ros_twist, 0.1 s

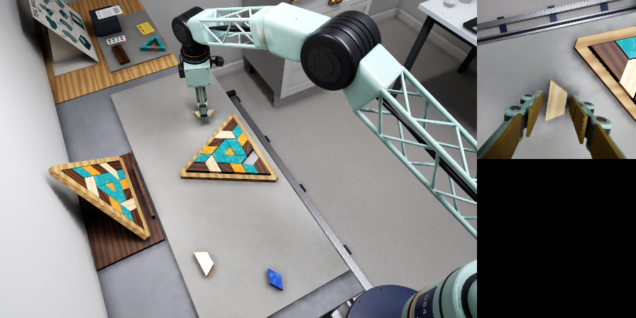R 981 -421 49, 0 0 -100, -43 90 0, 50. Base. Camera 582 345 926, 19 -55 -81, -95 -31 -1

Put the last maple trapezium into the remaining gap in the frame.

twist: {linear: {x: 0.000, y: 0.000, z: 0.000}, angular: {x: 0.00, y: 0.00, z: -0.04}}
gripper: {position: 0.050}
cmd_vel: {linear: {x: 0.000, y: 0.000}, angular: {z: 0.00}}
